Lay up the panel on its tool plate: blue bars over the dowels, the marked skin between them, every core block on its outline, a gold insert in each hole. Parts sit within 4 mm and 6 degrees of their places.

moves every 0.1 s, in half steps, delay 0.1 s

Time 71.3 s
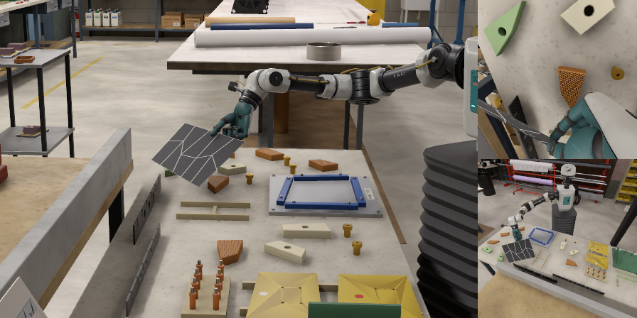C516 R482637796427517433513598512000t516543624i516554624m506545562r490543556l478542551e596607831

B501523482
B501531475
B501539470
B503546464
B503552460
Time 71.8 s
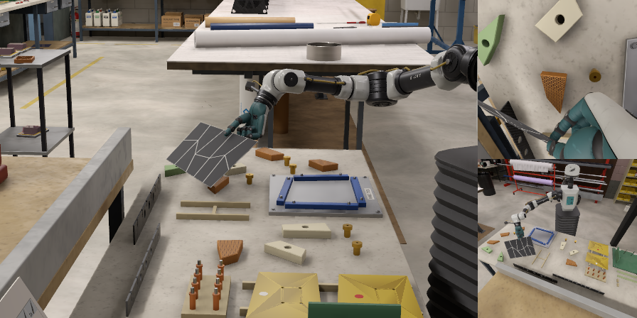C516 R496637797422517440514598511000t516543624i516554624m506545562r490543556l478542551e612607823

B504558454
B504563450
B505567447
B505571445
B506574442
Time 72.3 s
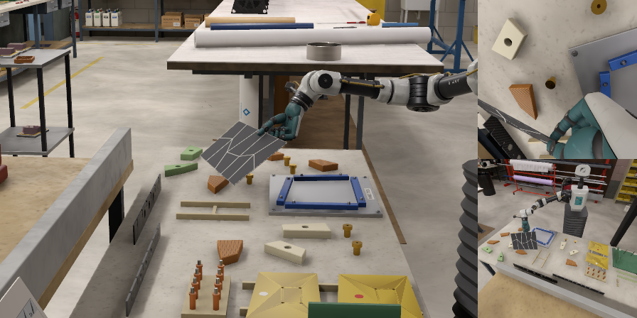C516 R522637797412517455515598508000t516543624i516554624m506545562r490543556l478542551e641607801

B506576440
B506577439
B506576440
B506575441
B505573442
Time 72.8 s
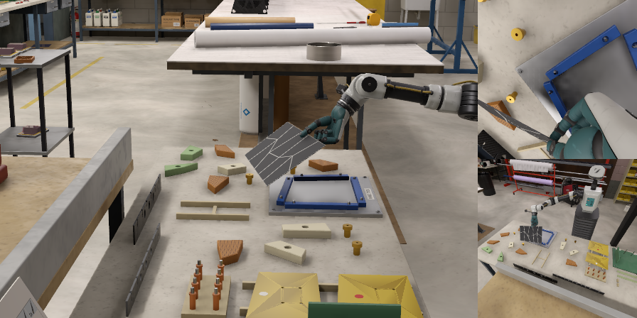C516 R550637792405517473517598505000t516543624i516554624m506545562r490543556l478542551e664607777

B505571444
Rt504518491i502488495 B505567447
B505564450
B504559453
B503553458
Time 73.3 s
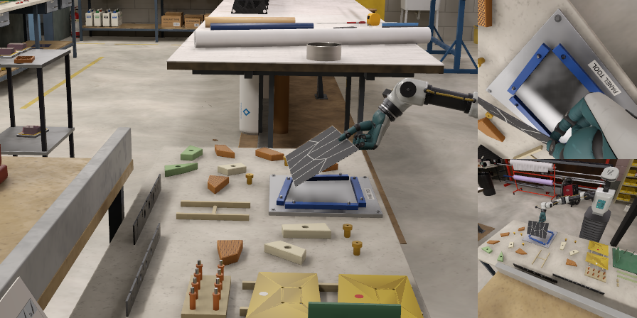C516 R578637781402517493517598501000t516543623i516554624m506545562r490543556l478542551e689607738

B502546464
B502539470
B501532475
B501524480
B500516487
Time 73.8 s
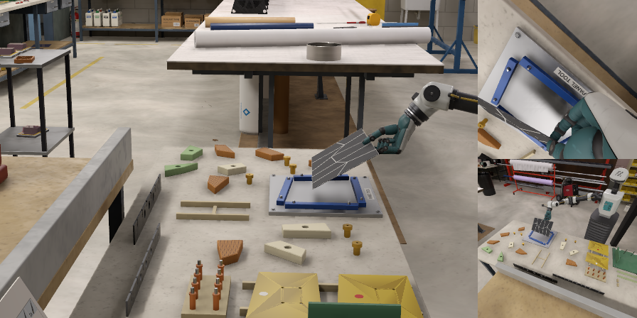C516 R590637773402518502518598500000t516543623i516554624m506545562r490543556l478542551e696607721

B500508493
hold
hold
hold
hold
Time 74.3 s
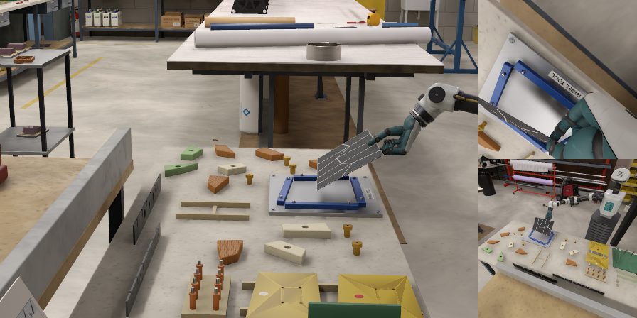C516 R593637772402517504517598499000t516543623i516554624m506545562r490543556l478542551e698607717

hold
hold
hold
hold
R494514495500506500500
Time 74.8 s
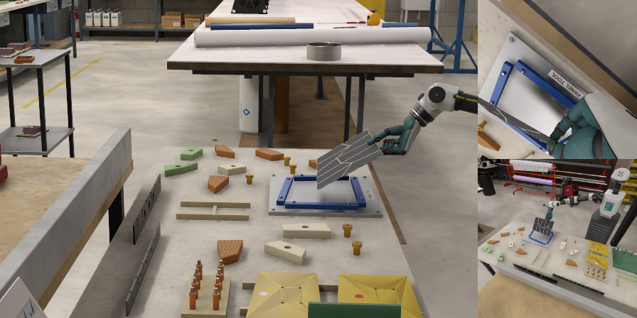C516 R592637772402518504518598499000t516543623i516554624m506545562r490543556l478542551e698607717

R487534492500512500500
R486548490500512497500
R492548496500508493500
R496548498499504488500
R499548498498500487500
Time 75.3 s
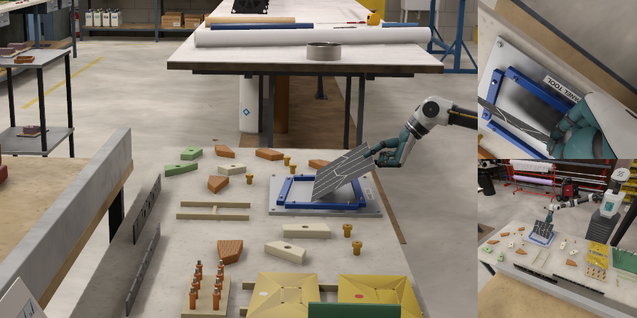C516 R590648772403522511522597498000t516543623i516554624m506545562r490543556l478542551e692618712

R500548497500500486500
R500548497500500486500
R500544497499500484500
R499542498499500484500
R498534497500500486500
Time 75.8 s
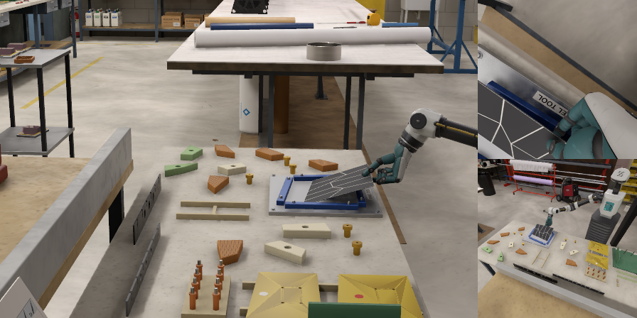C516 R590660772406534510534594496000t517544623i516555624m506545562r490543556l478542551e684624709

R499530496499502488500
R500516497500502493500
Rt502516493
hold
hold
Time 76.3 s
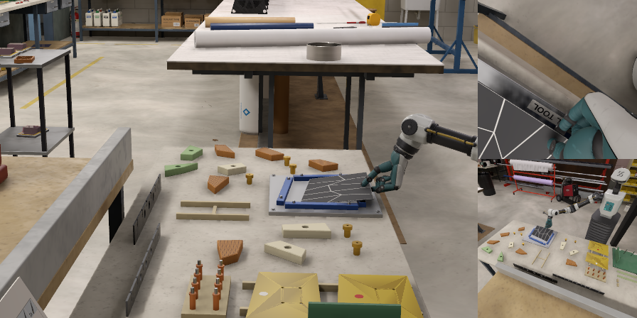C516 R589666772409540510540592496000t516544622i516555625m506545562r490543556l478542551e677627706

hold
hold
R502496499
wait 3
Rt501508497i501493497
Rt500501500i500499500
Rt500498500i500502500
Rt500496500i499504500
Rt500490500i499507500m500500502r500499502l500499501
Rt500488501i499508500m500497504r501497503l501497503
Rt499491501i499504500m500499505r500498506l501498505
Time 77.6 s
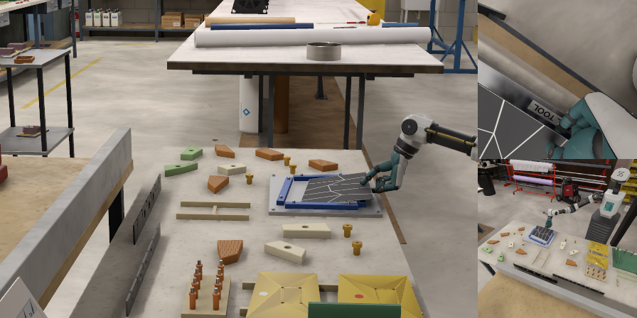C516 R589666772409540511540592496004t516535623i515563625m507544564r490541557l478540552e677627706

Rm500498505r500499504
R510494498500500497500i500500501m500500507
R526492499500500493500t500499501r500500502l500500502
R532484504499500488500m500501504r500500502
R524472513499500484500r500500502
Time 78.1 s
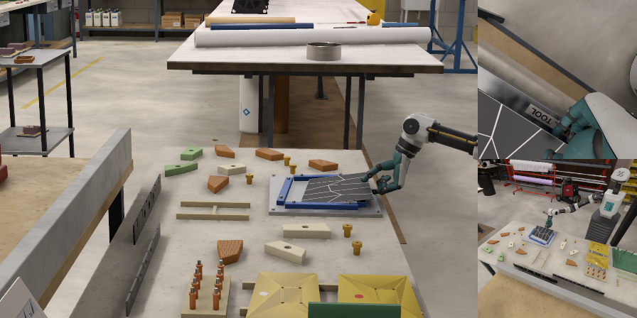C516 R592666772410543511543590495009t515530624i515565626m507543572r490540562l478539557e679627707

R503472515498500487500m500501502r500500502l501500502
R482482510499500491500r500500502
R471496501499500496500r500500502
R469498497500500497500l500500501
R472498498500500497500r500500501
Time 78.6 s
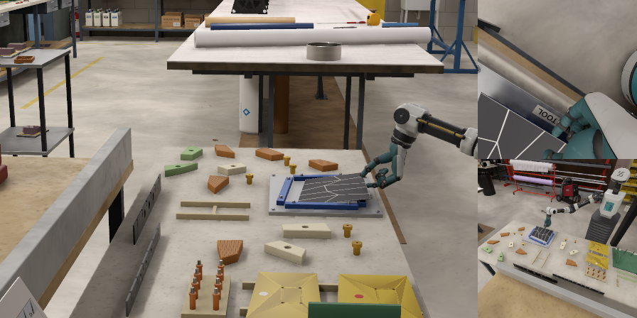C516 R590663775414551510550586494010t515530625i515564626m507544575r490540565l479539559e667624706

R476498497500500497500
R478498496500500497500
R479498495500500497500
R478496496500500497500
R479496498499500496500
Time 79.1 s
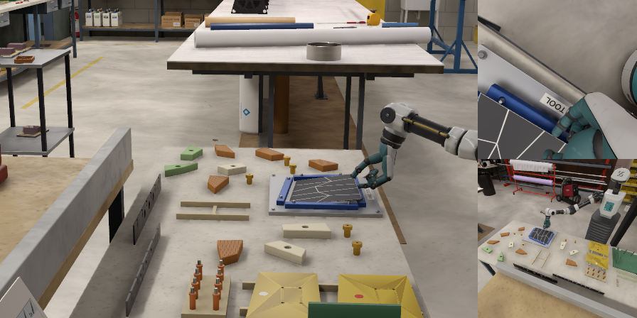C516 R584664775415553509552585494009t515530625i515564626m507544575r490540566l478539559e659622704

R479496498499500496500
R478496496499500496500
R484496494
R492496496500500497500
hold
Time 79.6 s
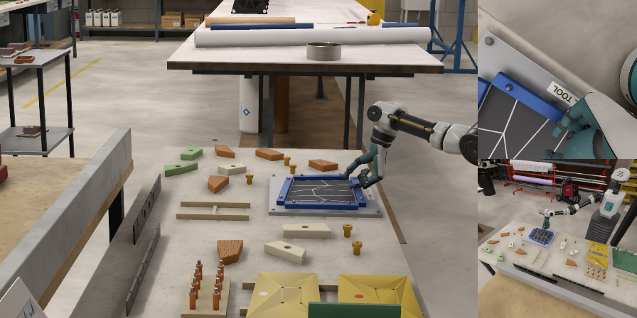C516 R579664775417556509555583494009t515530625i515564626m507544575r490540566l478539559e648616702

hold
hold
Ri500501500
hold
R503494493i499502500
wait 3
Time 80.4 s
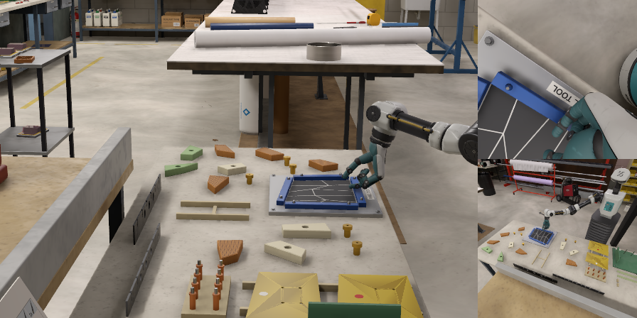C516 R579664775418556509556583494010t515530625i515564625m507544575r490540566l478539559e648616702

R505470497
R505446497
R503432498
R502438496i500499500
R500456497
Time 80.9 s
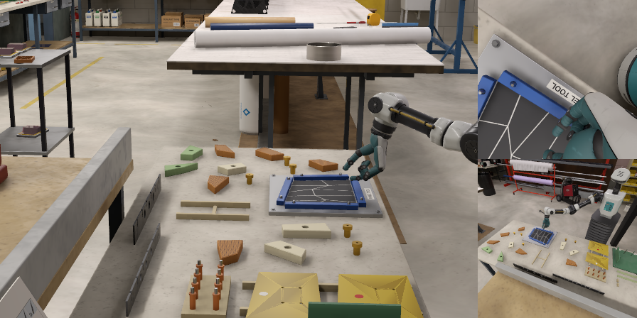C516 R579655775418556509556583494010t515530625i515565626m507544575r490540566l478539559e649615704

hold
hold
hold
hold
Rt500498500i500502500
Rt500490501i500513502m499500509
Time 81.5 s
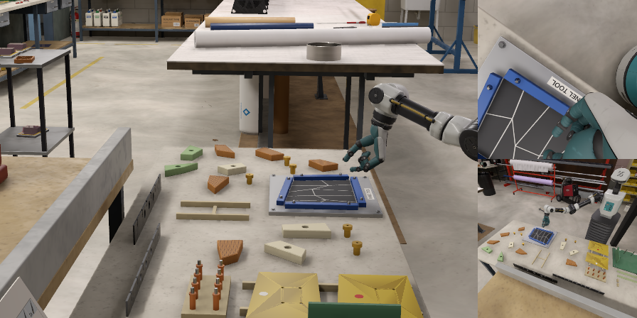C516 R579652775418556509556583494009t515530625i515564626m507544575r490540566l478539559e649614704

Rt500476502i503527502m498513533
Rt500468500i507533500m498541547
Rt500469497i505526497m499553538
Rt500480496i506516496m502548516
Ri503507498m502526502
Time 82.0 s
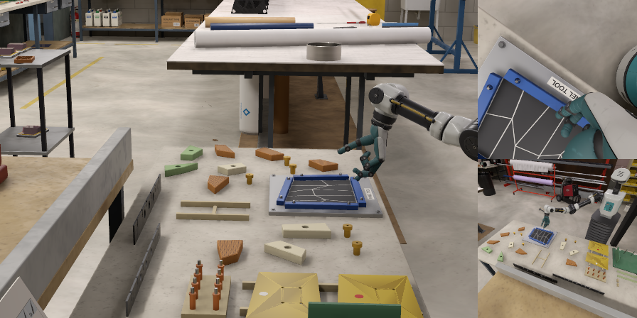C516 R579652775418556509556583494085t515494625i521600626m504588625r490540566l478539559e649614704

Rm501512499
hold
Rm500502500
R506496498503496500500
R510496503508488501500
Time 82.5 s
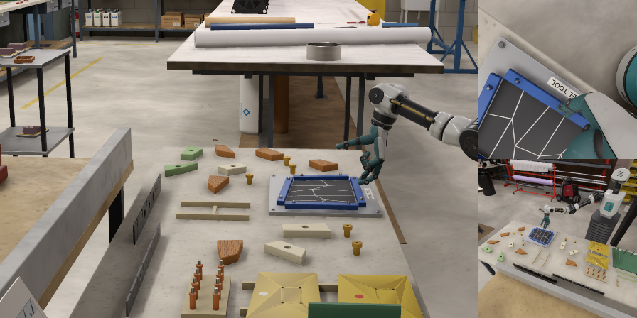C516 R579652775418556509556583494096t515488623i523606624m506606625r490540566l478539559e649614704

R517496510516474501500
R523494518522464499500
R532494524528454498500t500516501i500489501m500489500
R537496525531448495500t500517501i500488501m500487500
R539494524534446496500t500515501i500487500m500488500
